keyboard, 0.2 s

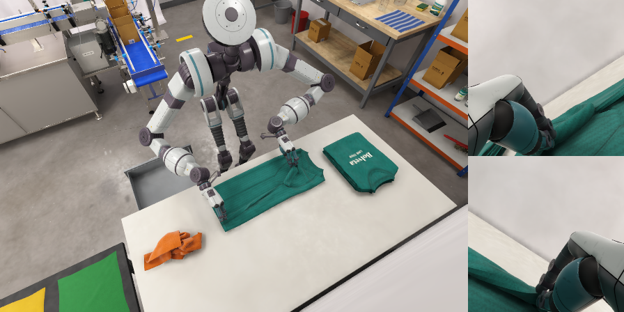R -119 1250 518, 26 79 -55, 35 -61 -71, 0, tips 21 45 154, 30 61 155, 7 63 154. L 273 1238 832, 28 79 -55, -35 62 70, 0, tips 20 -51 154, 31 -59 154, 5 -64 155. Base. Camera 2094, -4 81 59, 100 5 0

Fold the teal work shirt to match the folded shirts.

L> a1 f3
